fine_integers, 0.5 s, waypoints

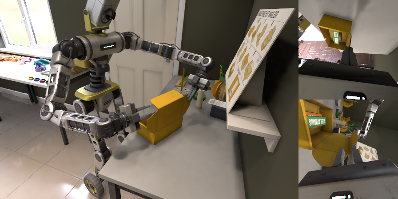R 492 -150 1013, 24 97 -3, -40 13 91, 25. L 580 108 994, -15 -60 -79, 98 -21 -2, 2. Base. Camera 855 -672 1407, -50 73 -47, 82 57 2
49187,-15003,101339,-1861,19672,18021,2529,58043,10814,99378,20546,16648,-7287,184,0,0,0

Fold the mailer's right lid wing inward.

49774,-18985,103139,-11880,20971,10380,3378,58043,10814,99378,20552,16659,-7296,10,3,-6,3
